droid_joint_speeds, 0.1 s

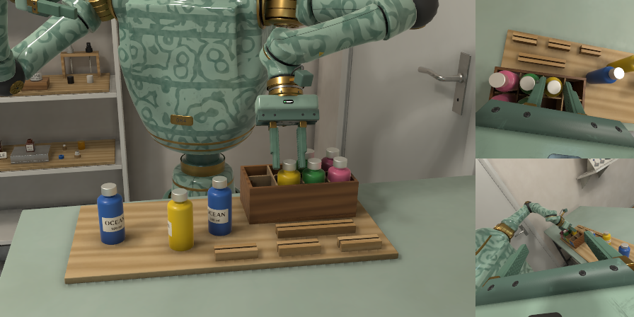R joints 54 30 -12 119 -97 91 -38, 413 -85 1226, -2 98 -18, 98 -2 -19, 110. L joints 114 68 -119 128 -151 85 64, 478 332 968, 49 18 -85, 34 -94 0, 35. Torso joints 316. Base. Camera 1441 506 1370, -89 -25 -38, -27 96 1

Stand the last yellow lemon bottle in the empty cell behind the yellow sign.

[0.00, 0.00, 0.00, 0.00, 0.00, 0.00, 0.00, 0.00, 0.05, 0.02, 0.02, 0.03, 0.04, 0.05, -0.05, 0.68, 0.000, 0.000, 0.000, 0.00]
